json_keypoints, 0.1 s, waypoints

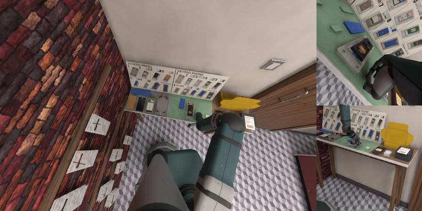R 335 444 5, 21 -5 -98, 27 96 1, 0, tips 18 38 105, 19 56 107, 7 43 73. Base. Head 85 69. Camera -56 229 988, 3 36 -93, 100 -8 0
{"arm": {"points": [309.2, 450.6, 121.6, 332.1, 434.4, 4.5, 337.6, 453.7, 4.6], "thumb": [17.8, 38.3, 105.4], "index": [19.1, 55.7, 107.3], "middle": [6.5, 43.1, 72.7]}, "base": [0.0, 0.0, 0.000], "head": [1.488, 1.200]}

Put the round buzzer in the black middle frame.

{"arm": {"points": [308.6, 452.6, 120.5, 331.2, 435.6, 3.4, 336.7, 454.9, 3.4], "thumb": [16.9, 37.6, 107.5], "index": [19.0, 56.7, 107.8], "middle": [6.5, 43.1, 74.2]}, "base": [0.1, 0.0, 0.000], "head": [1.471, 1.200]}
